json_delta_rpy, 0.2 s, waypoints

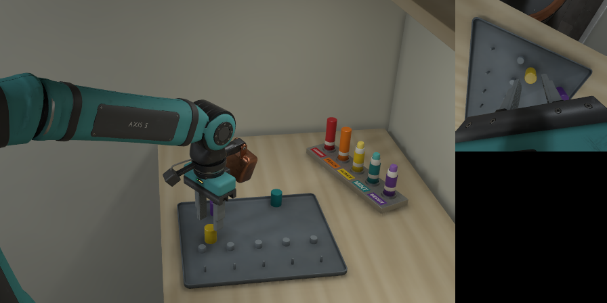R 327 308 61, 0 0 -100, -77 64 0, 42. Camera 486 -692 823, -10 86 -51, 99 12 0

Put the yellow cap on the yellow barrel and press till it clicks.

{"arm": {"position": {"x": 0.0, "y": 0.0, "z": -22.0}, "rotation": {"roll": 0.2, "pitch": 0.0, "yaw": -0.4}}}
